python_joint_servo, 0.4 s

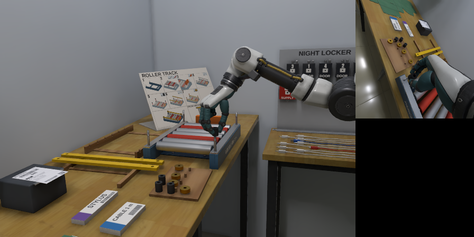R joints 27 18 91 40 -87 -34, 543 -273 125, 0 0 -100, 77 64 0, 11, tips 15 33 123, 24 61 125, 6 59 125, -10 43 56, -22 42 51. Torso joints 409. Base. Camera 293 636 380, 37 -90 -22, -93 -37 -4
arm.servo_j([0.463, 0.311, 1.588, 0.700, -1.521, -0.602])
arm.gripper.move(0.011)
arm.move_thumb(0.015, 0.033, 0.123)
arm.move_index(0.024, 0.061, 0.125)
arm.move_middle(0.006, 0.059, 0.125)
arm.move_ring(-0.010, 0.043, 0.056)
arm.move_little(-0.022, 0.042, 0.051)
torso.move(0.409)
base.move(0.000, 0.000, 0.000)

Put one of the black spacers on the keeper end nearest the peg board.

arm.servo_j([0.461, 0.308, 1.581, 0.698, -1.514, -0.607])
arm.gripper.move(0.000)
arm.move_thumb(0.016, 0.045, 0.120)
arm.move_index(0.022, 0.053, 0.122)
arm.move_middle(0.006, 0.055, 0.123)
arm.move_ring(-0.011, 0.042, 0.056)
arm.move_little(-0.021, 0.041, 0.051)
